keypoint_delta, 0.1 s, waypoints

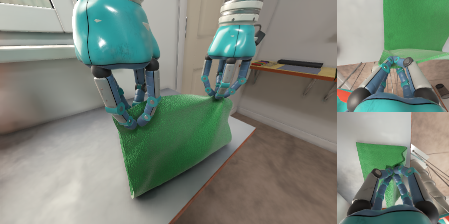R 119 107 248, 1 100 0, -24 0 -97, 2, tips 0 -8 123, 12 0 123, 0 8 123, -11 0 123. L -53 99 141, 0 100 0, 25 0 97, 3, tips 0 7 124, 4 0 127, 0 -9 126, -11 0 125. Base. Head 0 33. Camera 258, 0 55 84, 100 0 0

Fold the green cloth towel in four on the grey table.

R477528549495501500497501509t500528479i464500469m500465468r536500468 L476534550498500497501500506t500471477i455500459m500541460r540500463 B500500500 E501500
